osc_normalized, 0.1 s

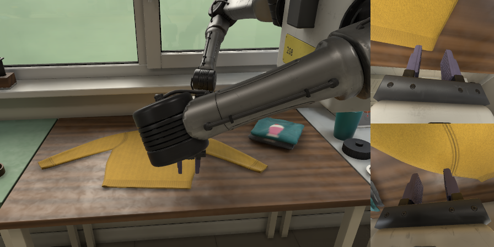R 253 -353 64, 0 0 -100, 99 -14 0, 42. L 333 -90 63, 0 0 -100, -100 7 0, 38. Base. Camera 398 636 584, -7 -89 -46, -100 8 -1

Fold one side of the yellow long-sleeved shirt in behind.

[-0.001, 0.002, -0.004, -0.006, 0.002, 0.005, 0.11, -0.001, 0.002, -0.005, 0.001, 0.000, -0.008, 0.18, 0.000, 0.000, 0.000]
